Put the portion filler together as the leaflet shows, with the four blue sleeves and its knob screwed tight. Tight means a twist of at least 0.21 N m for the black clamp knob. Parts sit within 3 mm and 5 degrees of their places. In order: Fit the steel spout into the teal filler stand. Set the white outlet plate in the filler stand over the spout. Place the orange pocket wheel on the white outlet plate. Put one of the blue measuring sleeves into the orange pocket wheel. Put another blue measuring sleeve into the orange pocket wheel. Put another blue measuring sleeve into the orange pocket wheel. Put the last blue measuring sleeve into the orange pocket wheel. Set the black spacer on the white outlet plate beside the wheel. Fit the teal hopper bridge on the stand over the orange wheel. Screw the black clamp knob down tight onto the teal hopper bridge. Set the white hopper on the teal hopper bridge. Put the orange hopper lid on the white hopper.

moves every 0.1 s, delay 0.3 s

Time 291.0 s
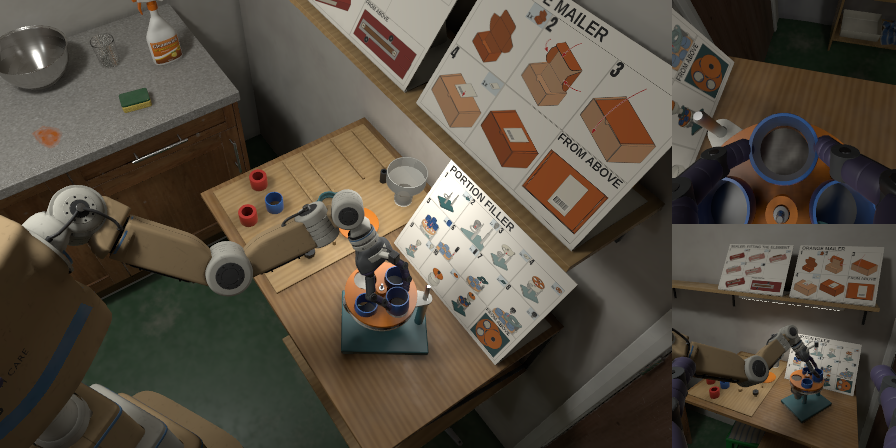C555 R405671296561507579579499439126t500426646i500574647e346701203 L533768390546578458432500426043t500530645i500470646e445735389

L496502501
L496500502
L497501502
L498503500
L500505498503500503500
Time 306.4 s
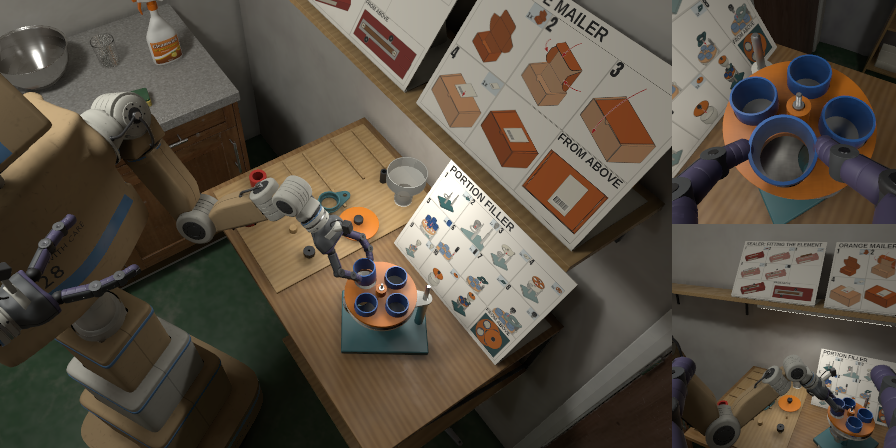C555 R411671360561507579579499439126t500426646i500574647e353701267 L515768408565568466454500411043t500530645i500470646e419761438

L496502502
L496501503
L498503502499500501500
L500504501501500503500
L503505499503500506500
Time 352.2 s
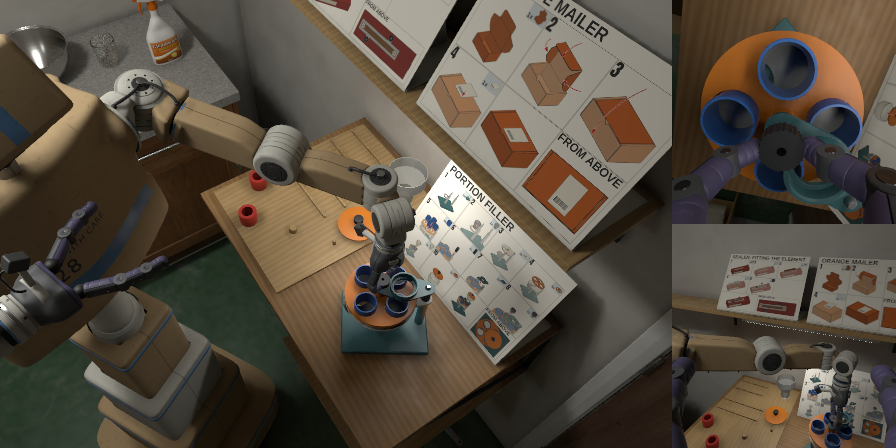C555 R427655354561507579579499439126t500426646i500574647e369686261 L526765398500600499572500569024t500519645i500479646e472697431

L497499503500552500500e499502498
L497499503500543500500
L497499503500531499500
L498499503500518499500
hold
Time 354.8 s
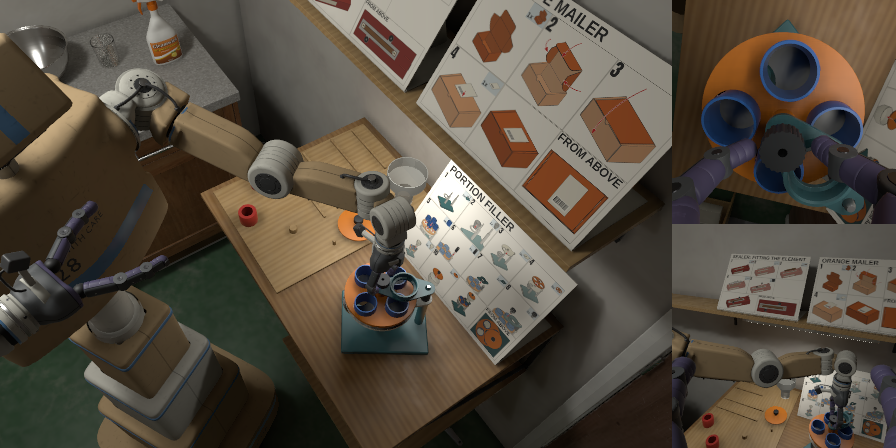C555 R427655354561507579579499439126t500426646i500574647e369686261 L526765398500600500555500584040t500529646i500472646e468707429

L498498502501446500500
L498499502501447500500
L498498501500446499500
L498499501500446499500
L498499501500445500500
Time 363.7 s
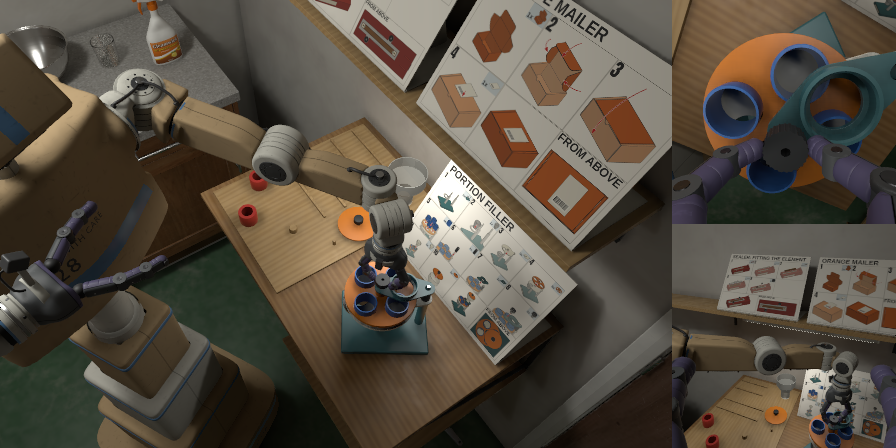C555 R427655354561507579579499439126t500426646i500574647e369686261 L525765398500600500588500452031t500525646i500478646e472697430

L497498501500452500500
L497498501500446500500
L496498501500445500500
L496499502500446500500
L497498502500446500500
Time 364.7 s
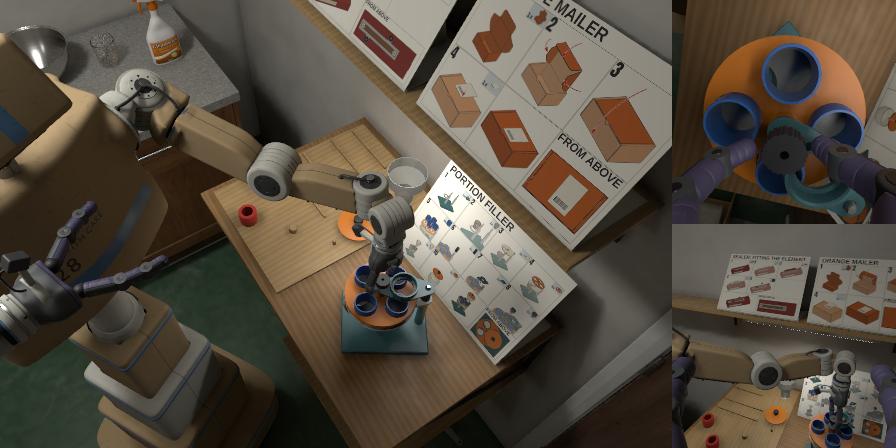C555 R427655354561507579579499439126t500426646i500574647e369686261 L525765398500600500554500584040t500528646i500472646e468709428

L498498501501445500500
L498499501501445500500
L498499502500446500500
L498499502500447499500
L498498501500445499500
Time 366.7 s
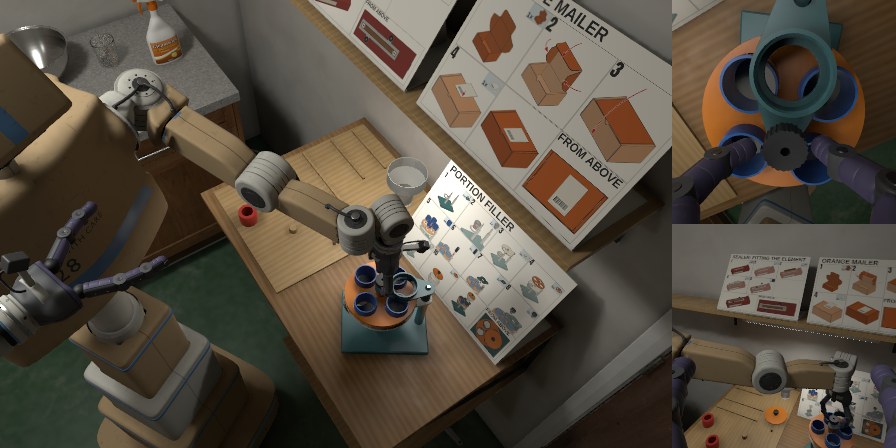C555 R427655354561507579579499439126t500426646i500574647e369686261 L525765398500600500524500403040t500528646i500472646e465701417

L497498502500468500500
L497498502500483500500
hold
hold
hold
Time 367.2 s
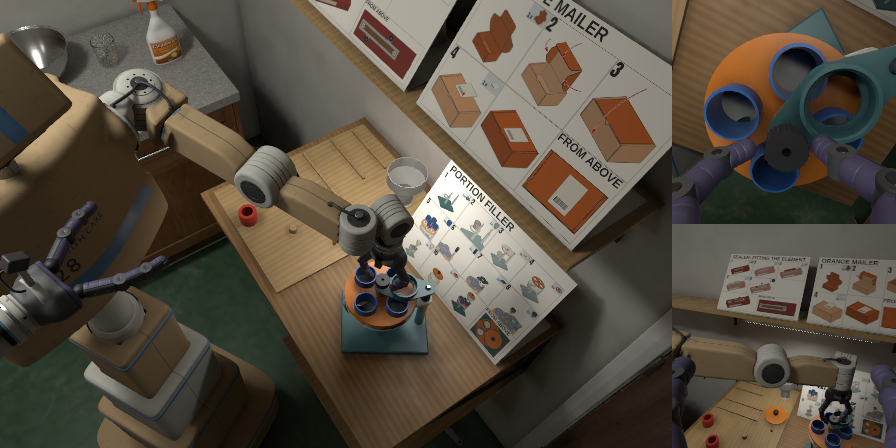C555 R427655354561507579579499439126t500426646i500574647e369686261 L525765398500600500587500452040t500528646i500472646e466696416

L498498502t500495500i500505500
hold
Lt500495500
Lt500495500i500505500
Lt500499500i500505500
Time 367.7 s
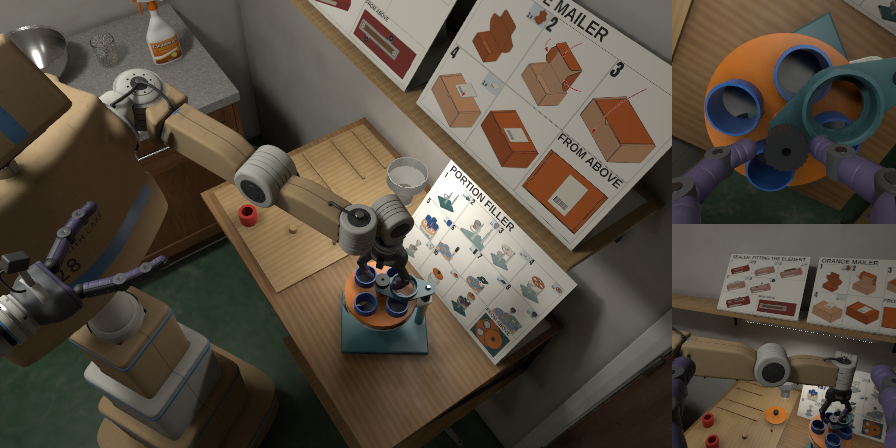C555 R427655354561507579579499439126t500426646i500574647e369686261 L525765398500600500590500456036t500526646i500473646e466696416

L497499502500502500500i500505500
L497499502500511500500t500498499i500501500
L497498502500522499500t500487496i500514495
L497498502500537499500t500477491i500528487
L497499502500548500500t500471487i500537480e499509502
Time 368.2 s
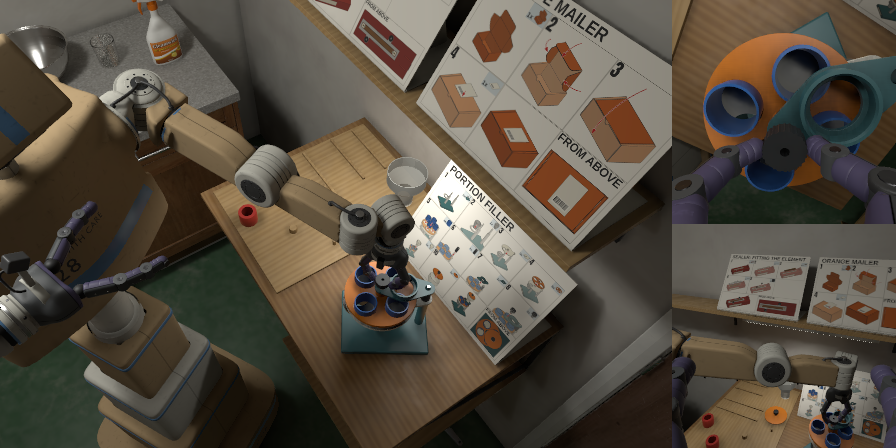C555 R427655354561507579579499439126t500426646i500574647e369686261 L526765398499600500589500453028t500524647i500479647e466696416

L497498502500554500500t500473487
L497498502500554500500i500537480
L497498502500556500500
L497498502500556500500e498517508
L497498502499555500500
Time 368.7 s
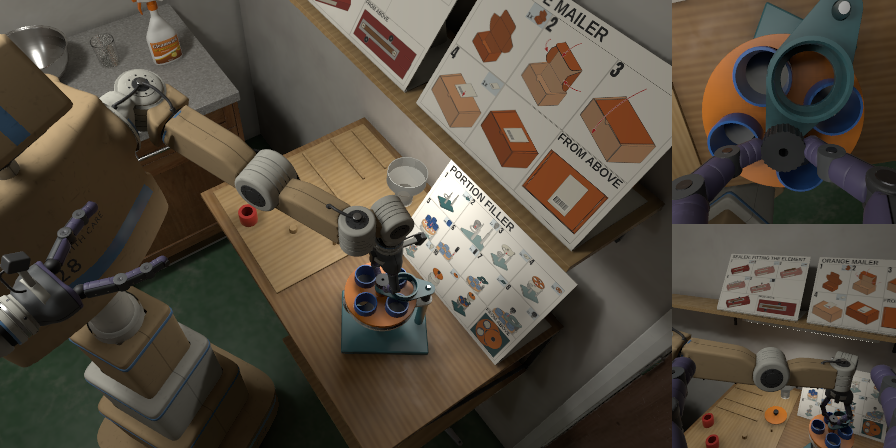C555 R427655354561507579579499439126t500426646i500574647e369686261 L526765398500600500532500405024t500520646i500480646e465700416

L497498502499554500500
L497498502499555500500
L497498502500554500500
L497498502500555500500
L497498502499554500500
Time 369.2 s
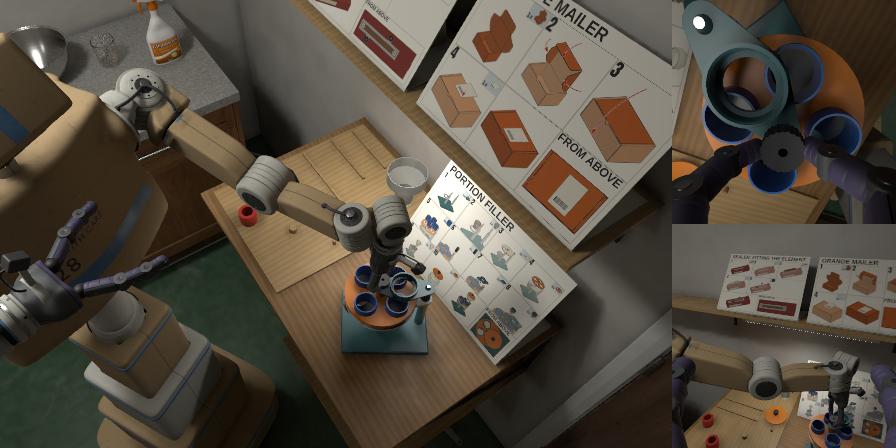C555 R427655354561507579579499439126t500426646i500574647e369686261 L526765398500600500438500422024t500520645i500479646e464709421

L497498502499554501500
L497498501499554501500
L497498501499554500500
L497498501500555500500
L497498501500555500500
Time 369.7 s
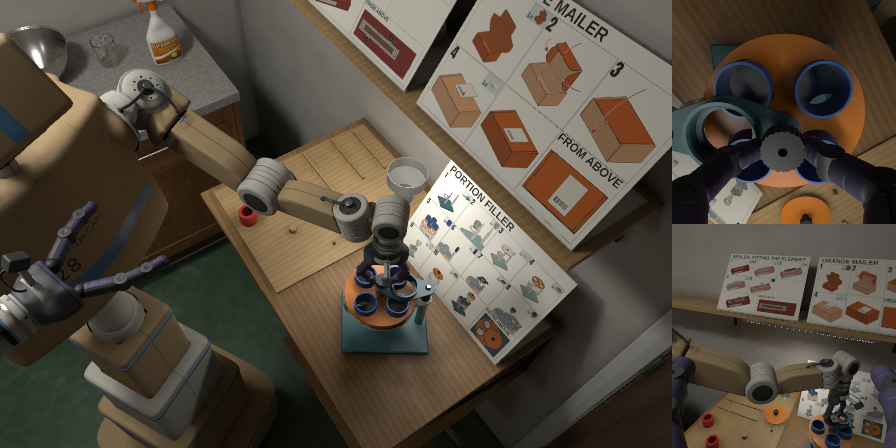C555 R427655354561507579579499439126t500426646i500574647e369686261 L526765398500600501400500509024t500520645i500479646e463715425

L497498501500554501500
L497498501500553501500
L496498501500555501500
L496498501499554501500
L496498501500554501500
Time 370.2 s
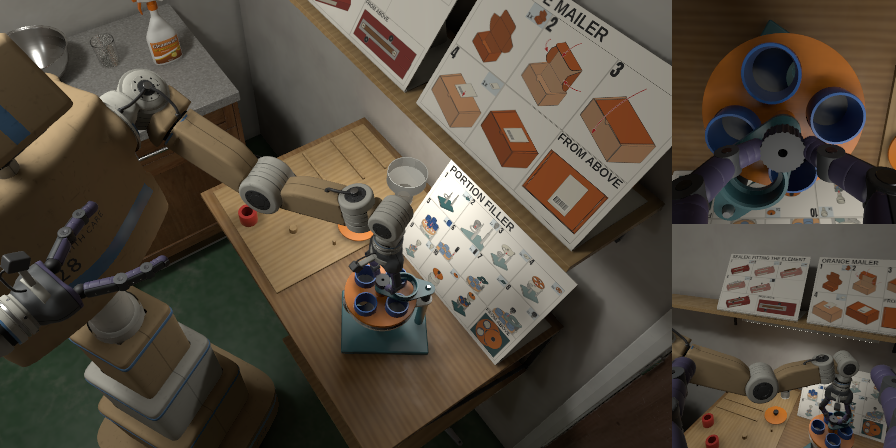C555 R427655354561507579579499439126t500426646i500574647e369685261 L526765398501600501453500588024t500520645i500479646e463716426

L496498501500554501500
L496498502500554501500
L496498502500553501500e509483504
L496498502500553500500e509481504
L496498502500554500500e508481504
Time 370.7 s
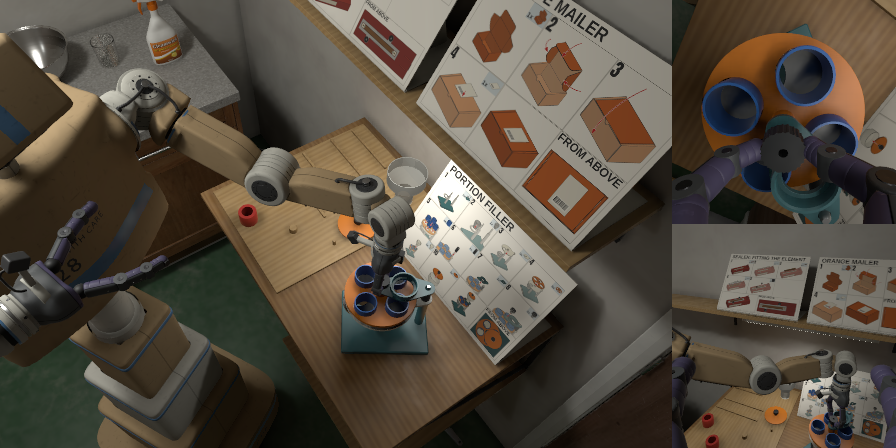C555 R427655354561507579579499439126t500426646i500574647e369685261 L526765398500600500549500587024t500520645i500479646e466711428

L496498502500554501500
L496498502500554501500
L496498502500552500500
L496498502500544500500
L496498503500531500500
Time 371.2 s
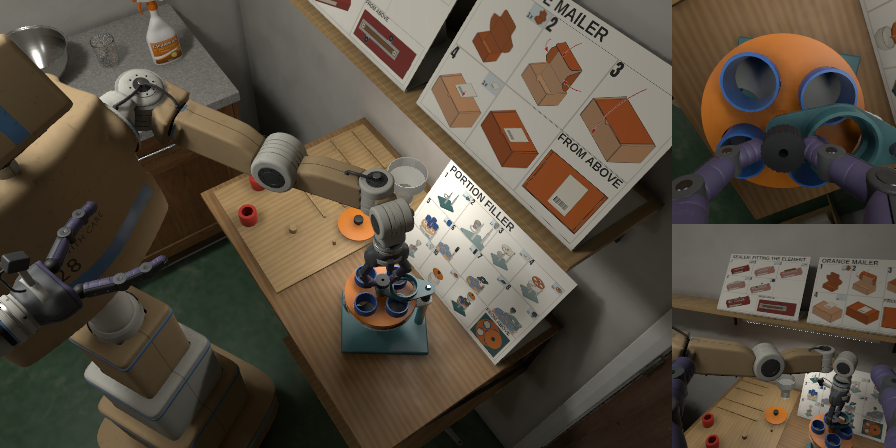C555 R427655354561507579579499439126t500426646i500574647e369686261 L526765398500600500600500508024t500520645i500480646e470702430

L496498503500517500500
hold
hold
Lt500480492i500530486
Lt500493498i500511497
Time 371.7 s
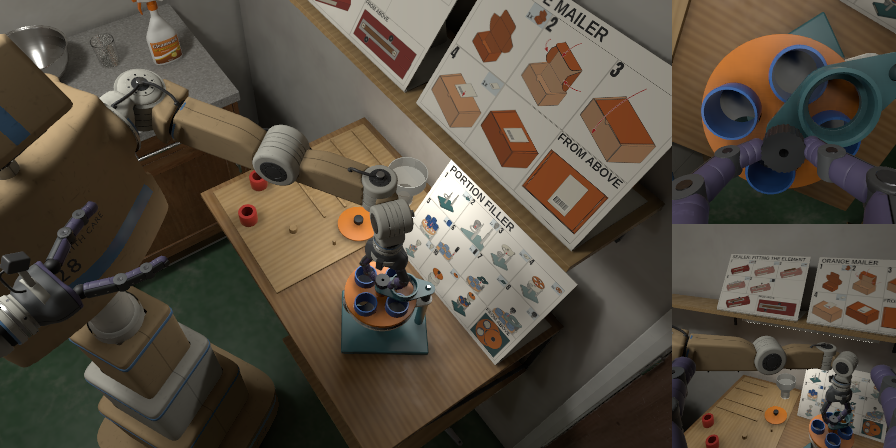C555 R427655353561507579579499439126t500426646i500574647e369686261 L526765398500600500587500451024t500520645i500480646e472697430

L496498502499498500500t500501500i500499500
Lt500503500i500497500
L497499502t500504500i500495500
L497499502500497501500t500505500i500493500
L497498502500489500500t500505500i500495500
L497498501500478500500t500503500
L497498501500463500500t500501500e498507498
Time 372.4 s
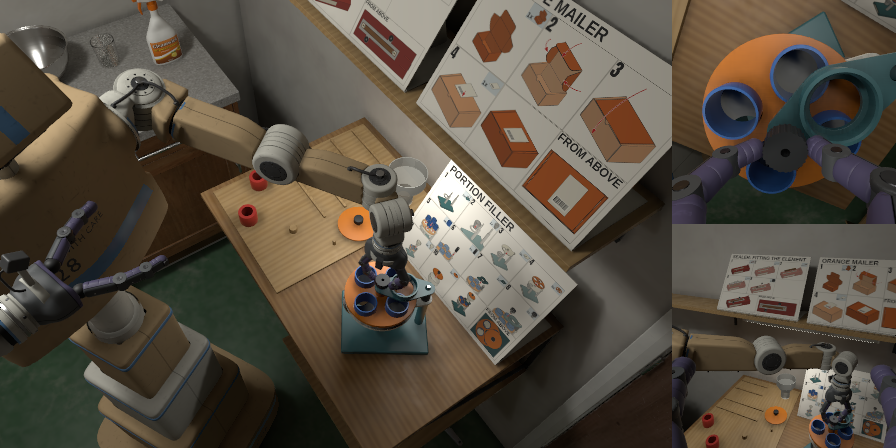C555 R427655354561507579579499439126t500426646i500574647e369686261 L526765398500600500588500452031t500524646i500477646e472697431

L497498501500452500500
L497498501500447500500
L496499501500446500500e494516497
L496498502500446500500
L496499502500445500500
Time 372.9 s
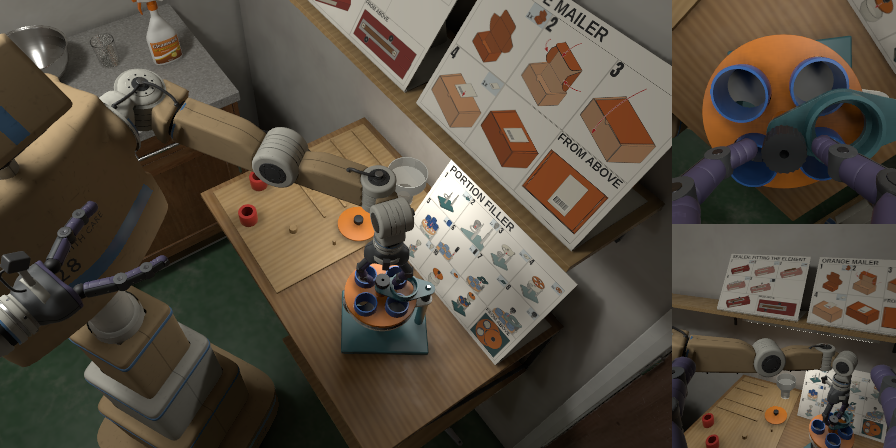C555 R427655354561507579579499439126t500426646i500574647e369686261 L526765398500600500600500500040t500529646i500472646e471700430

L497498501500444500500
L497498501500445500500
L497498501500445500500
L497499501501446500500
L498499502501445500500
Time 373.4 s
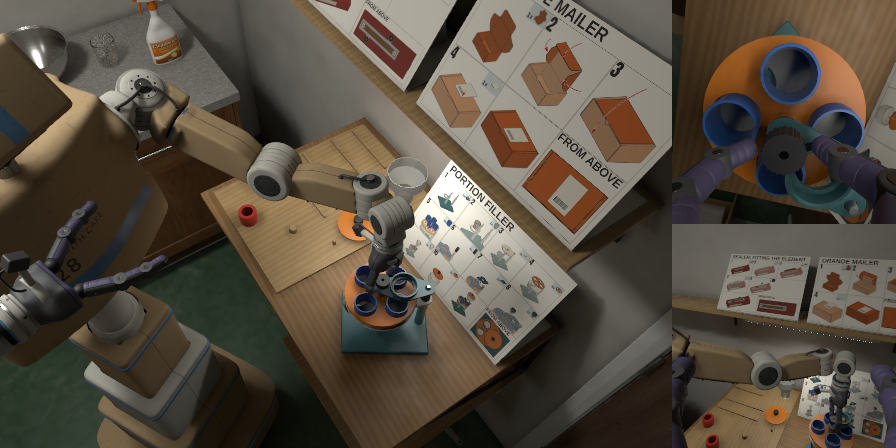C555 R427655354561507579579499439126t500426646i500574647e369686261 L526765398500600500555500583040t500529646i500472646e468709429

L498499502500446499500
L498498501500445499500
L498498501500446500500
L498498501500447500500
L498498501500446500500
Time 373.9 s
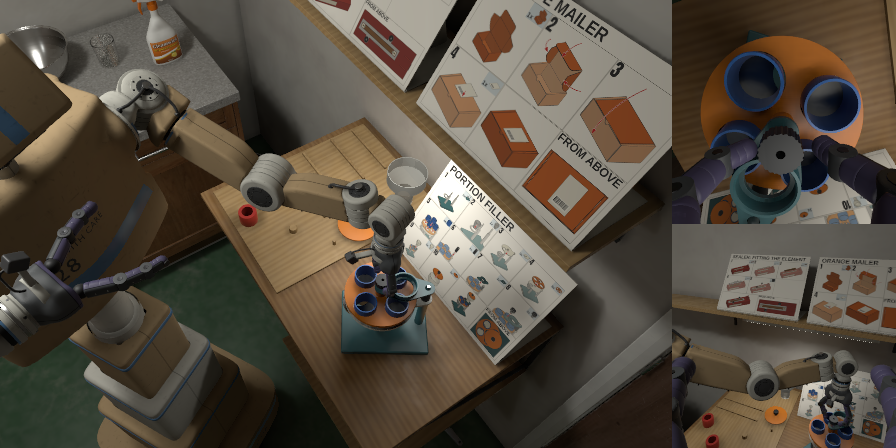C555 R427655354561507579579499439126t500426646i500574647e369686261 L525765398500600500461500592040t500529646i500472646e464715427

L498499501501446500500
L498499502501446500500
L498498502500446499500
L498498502500446499500
L498499501500445500500
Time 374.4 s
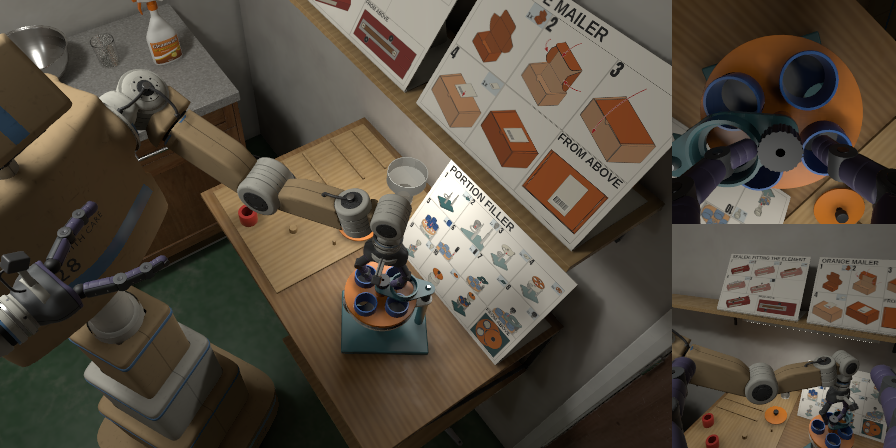C555 R427655354561507579579499439126t500426646i500574647e369686261 L525765398499600500402499517040t500529646i500472646e463715425

L498499501500447500500
L498498501501446500500
L498498502501446500500
L498497502500446500500
L497498502500447500500
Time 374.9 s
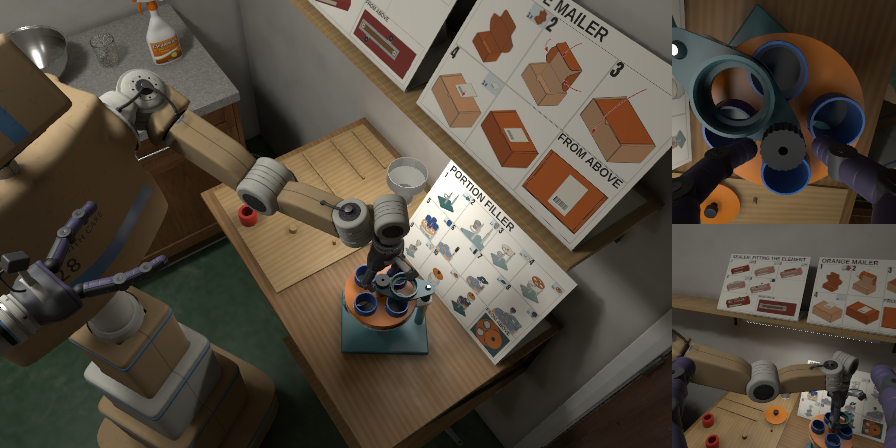C555 R427655354561507579579499439126t500426646i500574647e369686261 L525765398500600499432499427040t500529646i500472646e464712422

L497498501501446500500
L497498502501446500500
L497497502500446500500
L497498502500447500500
L497498502500457500500
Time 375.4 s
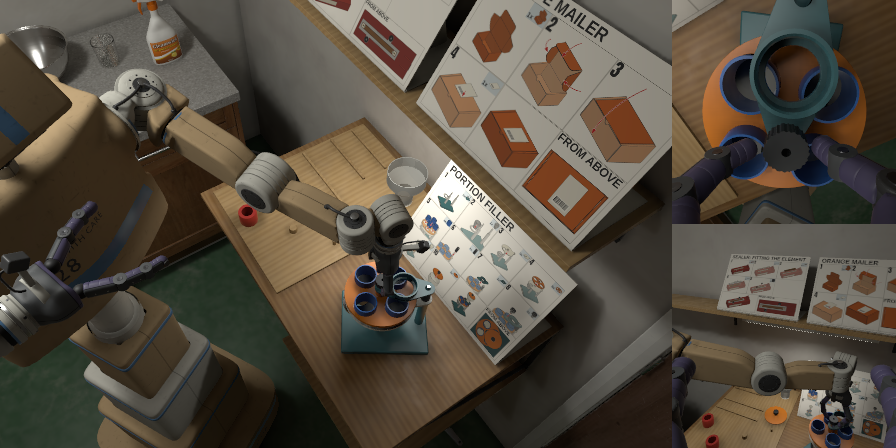C555 R427655354561507579579499439126t500426646i500574647e369686261 L526765398500600500524500403040t500529646i500472646e465702417

L497498502500469500500
L497498502500483500500
hold
hold
hold
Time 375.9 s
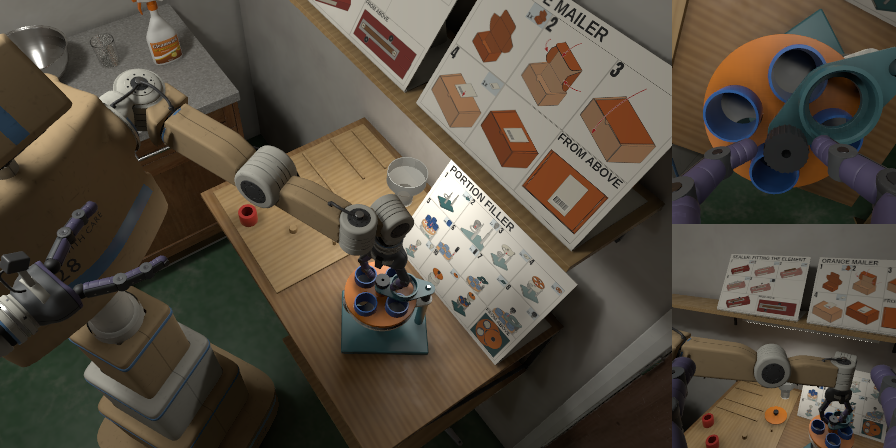C555 R427655354561507579579499439126t500426646i500574647e369686261 L525765398500600500587500451040t500529646i500472646e466697416

L498498502500501500500t500495500i500504500
L498498501
L497498501500501499500t500495500i500504500
Lt500495500i500504500
Lt500495500i500504500
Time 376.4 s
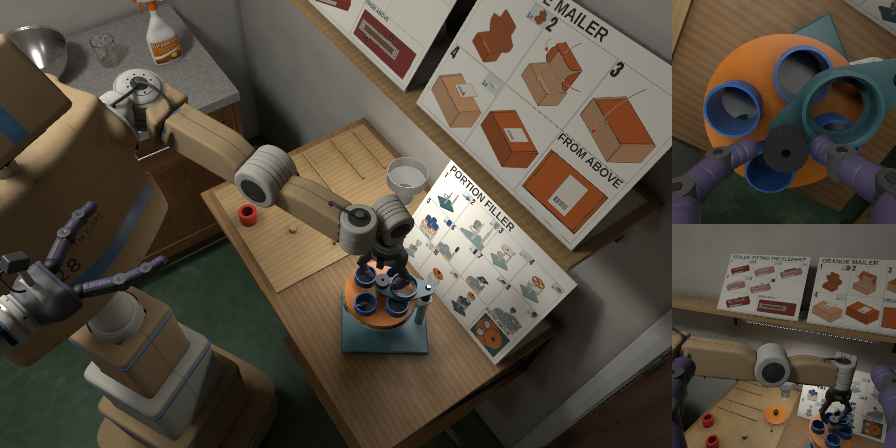C555 R427655354561507579579499439126t500426646i500574647e369686261 L526765398500600500590500456036t500527646i500474646e466696416

L497499502500502500500t500501500i500504500
L497499502500511500500t500501500i500504501
L497499502500522500500t500489497i500513496
L497498502500536500500t500478492i500527488
L497498503500548500500t500471486i500537479e500508503
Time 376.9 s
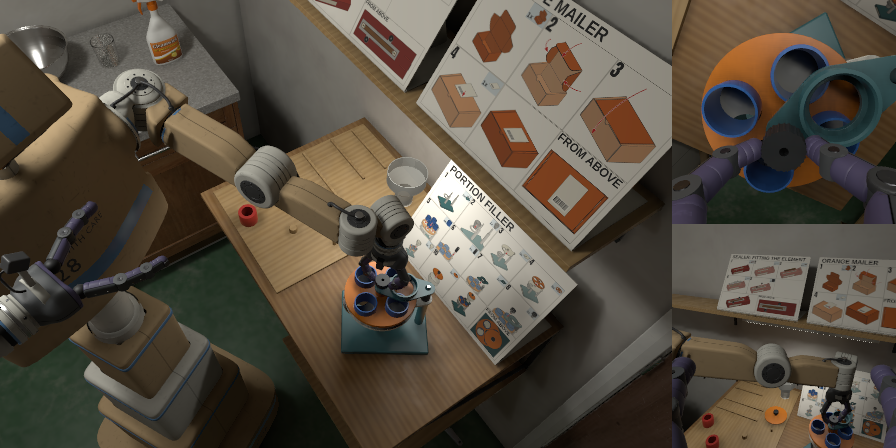C555 R427655354561507579579499439126t500426646i500574647e369686261 L526765398500600500588500453029t500523646i500478646e466696416

L497499503500554500500t500473487
L497498503500555500500t500472487i500537480
L497498503500554500500e499515506
L498498502500554500500
L498498502499554500500
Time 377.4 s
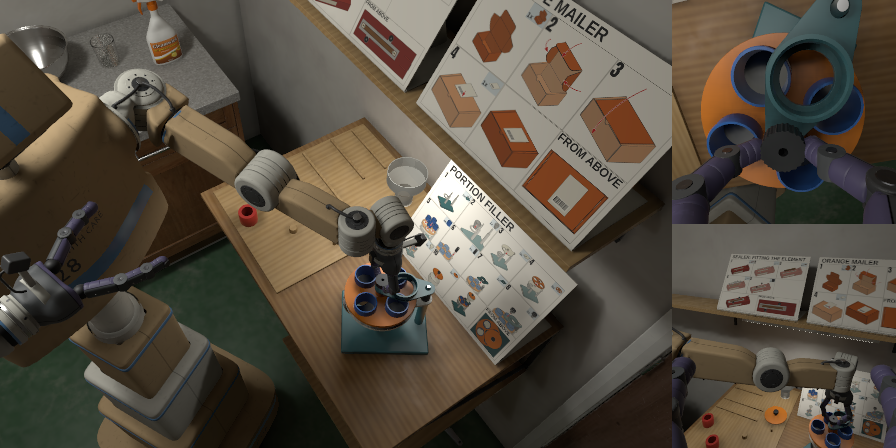C555 R427655353561507579579499439126t500426646i500574647e369686261 L525765398500600500531500405024t500520646i500480646e465700416

L498498502499554500500
L498498502499555500500
L498498502500555500500
L498498501499555500500
L497498501499554500500
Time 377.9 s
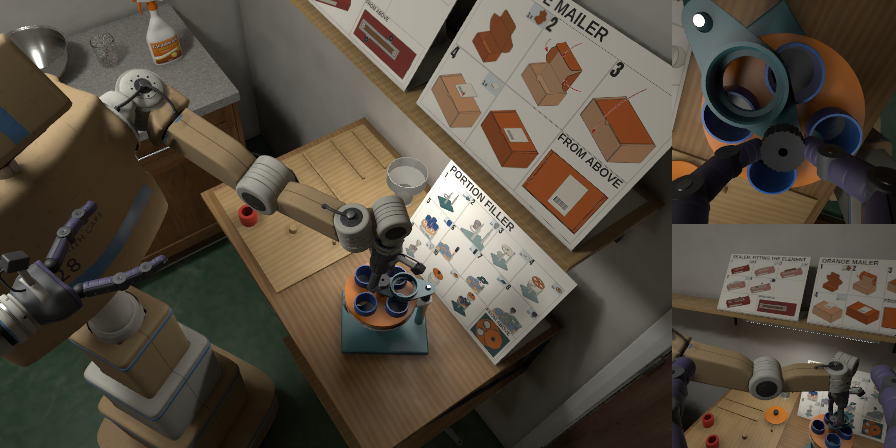C555 R427655354561507579579499439126t500426646i500574647e369686261 L525765398500600500438500421024t500520646i500480646e464708420

L497498501499555500500
L497498501500555500500
L497498501500555500500
L497498500500555500500
L497498500499554501500
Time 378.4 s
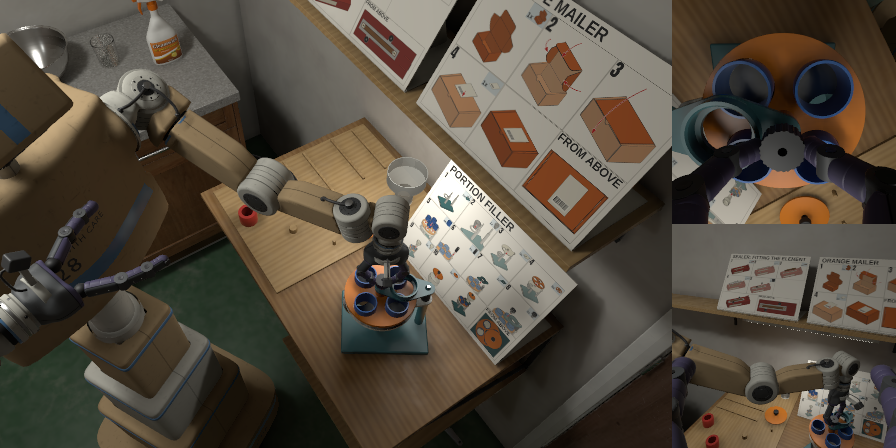C555 R427655354561507579579499439126t500426646i500574647e369686261 L526765398500600500400500509024t500520646i500479646e463715424

L497498500499553501500
L496498500500554500500
L496498500500555500500
L496498501500554501500
L496498501500554501500
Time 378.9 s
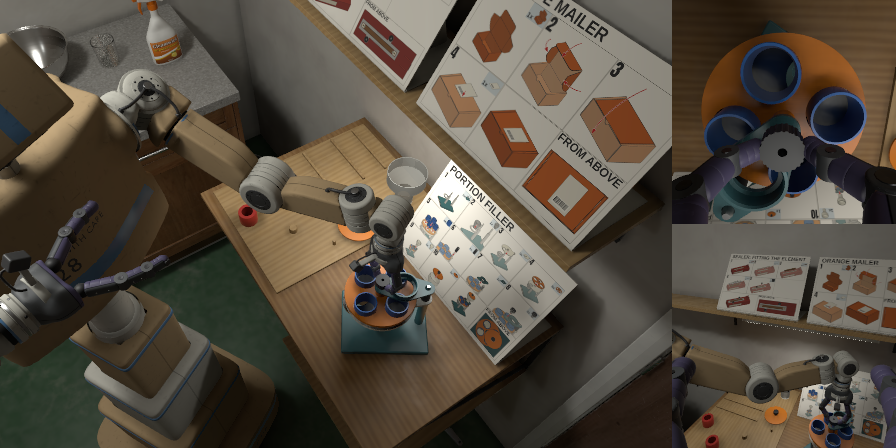C555 R427655354561507579579499439126t500426646i500574647e369686261 L526765398500600500453500588024t500520646i500479646e464716426

L495498501500554501500
L495498501500555501500
L495498501500555500500
L495498502500556500500
L495498502500554501500
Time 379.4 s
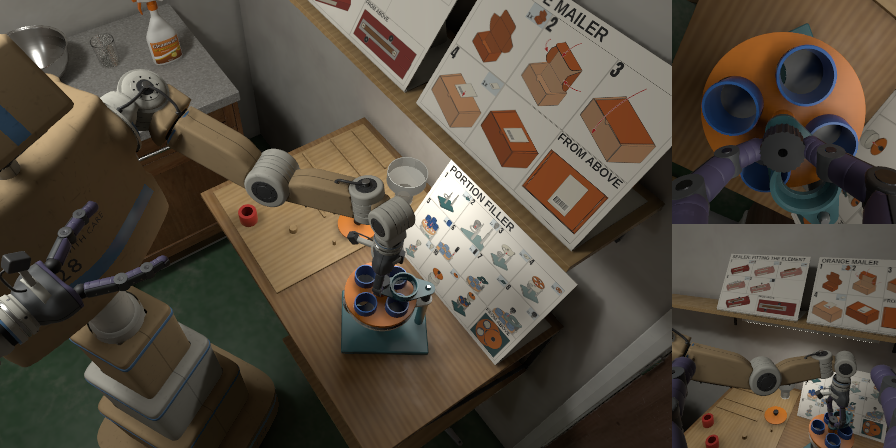C555 R427655354561507579579499439126t500426646i500574647e369686261 L526765398500600500547500588024t500520646i500479646e466711428

L495498502500554501500
L495498503500555500500
L496498503500552500500
L496498503501543500500
L496498503500531500500
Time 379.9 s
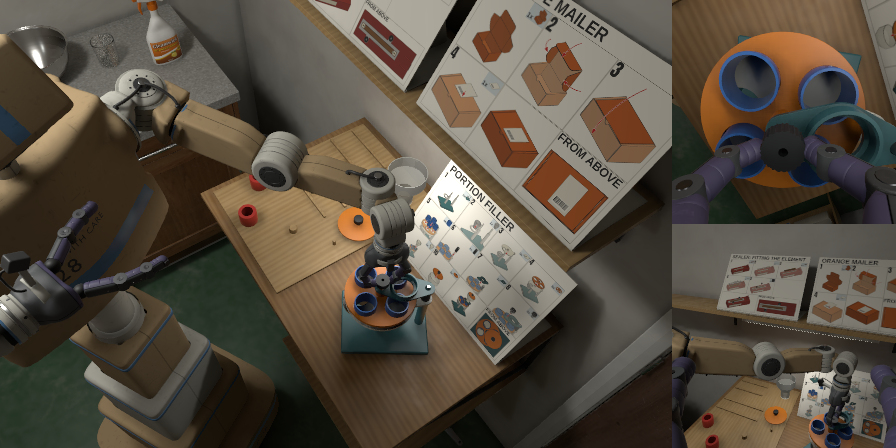C555 R427655354561507579579499439126t500426646i500574647e369686261 L526765397500600500600500508024t500520646i500480646e471702430

L496498503500517500500
L496498503500506500500
hold
hold
L496498503500498500500t500486495i500521492
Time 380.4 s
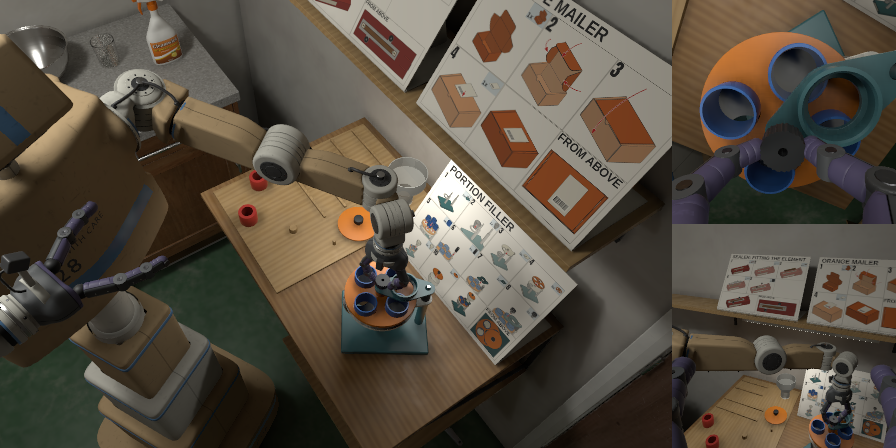C555 R427655354561507579579499439126t500426646i500574647e369686261 L526765397500600500587500451024t500520646i500480646e472697430

Lt500501500i500501500
Lt500502500i500498500
L497499503t500503500i500496500
Lt500505500i500493500
L497499502500497500500t500506500
L497498502500489500500i500496500
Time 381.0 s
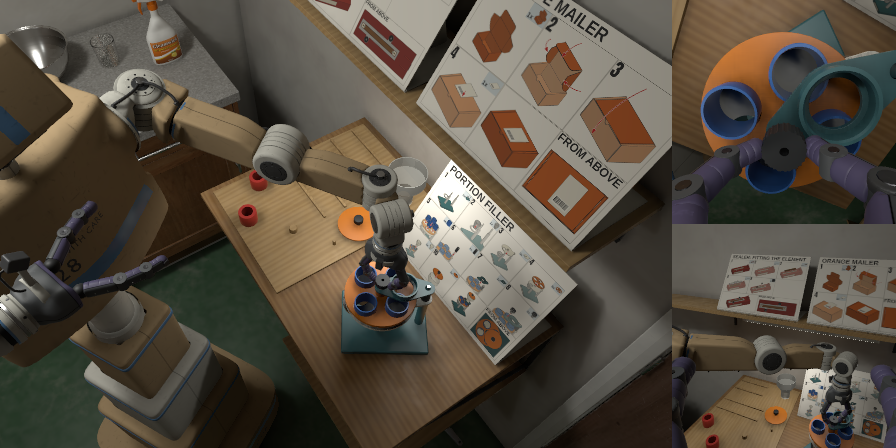C555 R427655354561507579579499439126t500426646i500574647e369686261 L525765398500600500587500451028t500523646i500479647e472697430

L497498502500478500500t500502500
L497498501500463500500e497509499
L497498501500452500500t500499500
L496498501500447500500
L496498501500446500500
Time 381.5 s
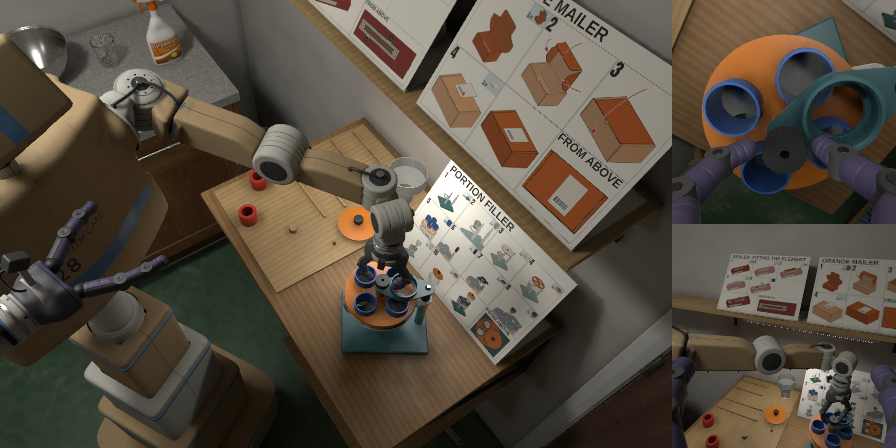C555 R427655354561507579579499439126t500426646i500574647e369686261 L526765398500600500594500466041t500529646i500472647e472697431

L496498502500446500500
L497498502500446500500
L497499501500445500500
L497498501500446500500
L497498502500447500500
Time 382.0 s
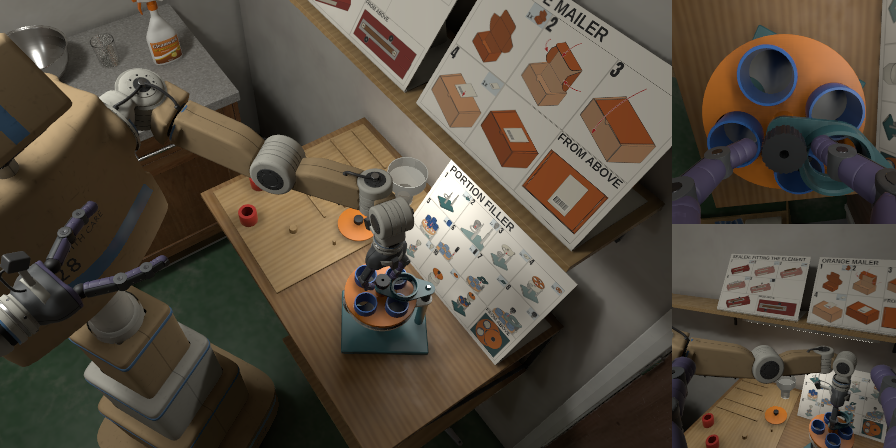C555 R427655354561507579579499439126t500426646i500574647e369686261 L526765398500600500583500556040t500528646i500472647e470705430

L497498501500447500500
L497499501501446500500
L498499501501445500500
L498498501500446499500
L498498501500445499500
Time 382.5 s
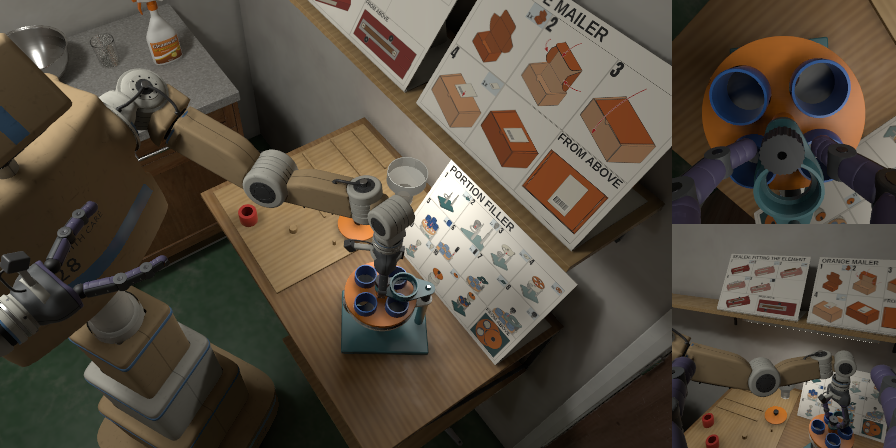C555 R427655354561507579579499439126t500426646i500574647e369686261 L525765398500600499500501600040t500528646i500472647e465713427

L498498501500445500500
L498498502500445500500
L498498502500446500500
L498499501500445500500
L499498501501445500500
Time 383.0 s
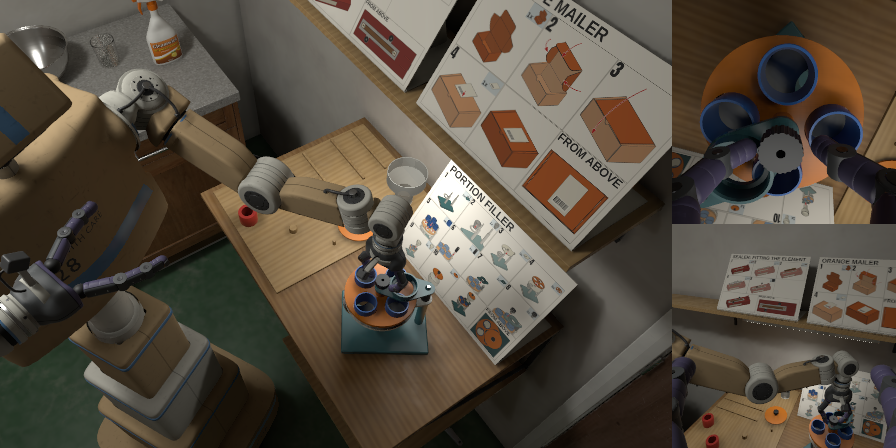C555 R427655354561507579579499439126t500426646i500574647e369686261 L525765398500600500416500554040t500528646i500472647e463716426

L498498502501446500500
L498498502500447499500
L498498501500445499500
L498498501500445500500
L497498502501446500500
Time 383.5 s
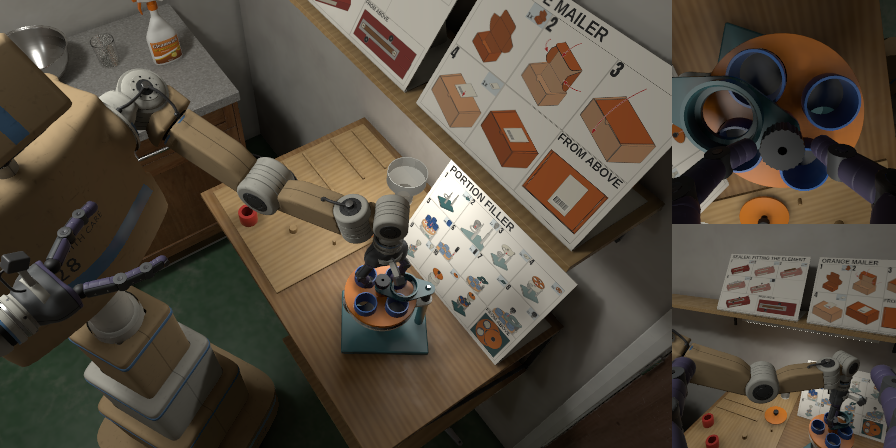C555 R427655354561507579579499439126t500426646i500574647e369686261 L525765398499600500409499459040t500528646i500472647e463714424

L497498502501446500500
L498498502500446500500
L497498501500447500500
L497498502501446500500
L497498502501445500500
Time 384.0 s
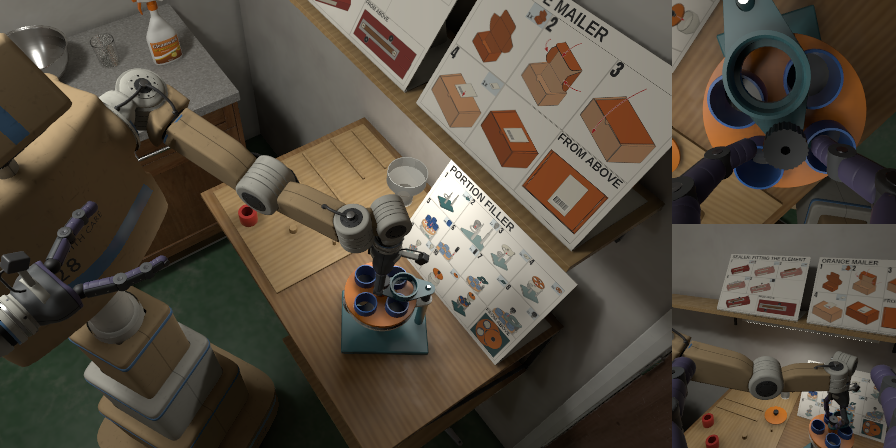C555 R427655354561507579579499439126t500426646i500574647e369686261 L525765398500600500485500401040t500528646i500472647e464707420

L497498502500448500500
L497498502500457500500
L497498502500468500500
L497498502500483500500
hold
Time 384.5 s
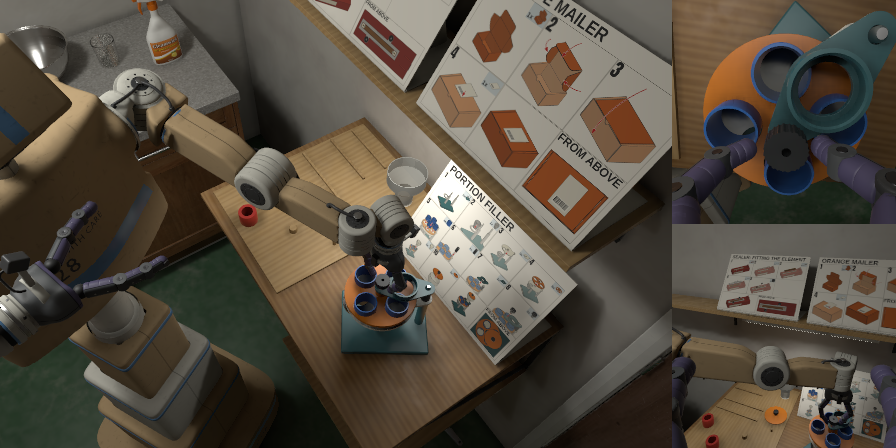C555 R427655354561507579579499439126t500426646i500574647e369686261 L525765398500600500573500431040t500528646i500472647e465698416

hold
hold
Lt500495500i500505500
L498498501500501500500
Lt500495500
Lt500495500i500505500
